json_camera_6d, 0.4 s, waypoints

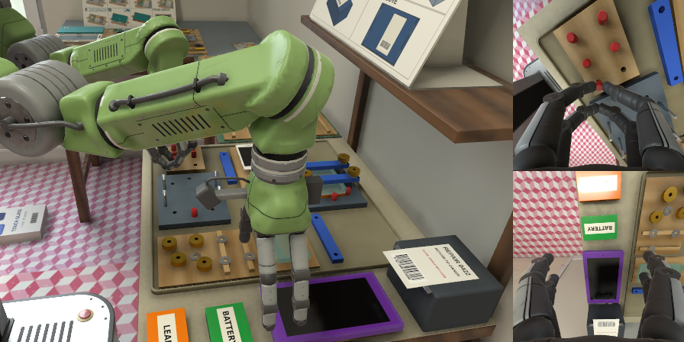R 17 127 549, -5 85 52, -21 -52 83, 126, tips 18 -74 147, 18 74 147, -18 74 147, -18 -74 147. L -184 -22 924, -5 85 52, 95 20 -24, 6, tips 18 12 145, 18 -10 144, -18 -5 143, -18 6 143. Base. Camera 512, 5 -85 -52
{"right": {"position": [0.017, 0.127, 0.549], "rotation": [-0.977, 0.071, -0.202, -0.209, -0.518, 0.829], "gripper": 0.126, "thumb": [0.018, -0.074, 0.147], "index": [0.018, 0.074, 0.147], "middle": [-0.018, 0.074, 0.147], "ring": [-0.018, -0.074, 0.147]}, "left": {"position": [-0.184, -0.022, 0.924], "rotation": [0.309, -0.482, 0.820, 0.950, 0.200, -0.240], "gripper": 0.006, "thumb": [0.018, 0.012, 0.145], "index": [0.018, -0.010, 0.144], "middle": [-0.018, -0.005, 0.143], "ring": [-0.018, 0.006, 0.143]}, "base": [0.000, 0.000, 0.000]}

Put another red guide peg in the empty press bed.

{"right": {"position": [0.017, 0.127, 0.549], "rotation": [-0.977, 0.071, -0.202, -0.209, -0.518, 0.829], "gripper": 0.126, "thumb": [0.018, -0.074, 0.147], "index": [0.018, 0.074, 0.147], "middle": [-0.018, 0.074, 0.147], "ring": [-0.018, -0.074, 0.147]}, "left": {"position": [-0.173, -0.038, 0.864], "rotation": [0.185, -0.505, 0.843, 0.982, 0.136, -0.134], "gripper": 0.000, "thumb": [0.018, -0.003, 0.138], "index": [0.018, 0.010, 0.135], "middle": [-0.018, 0.011, 0.135], "ring": [-0.018, -0.008, 0.135]}, "base": [0.000, 0.000, 0.000]}
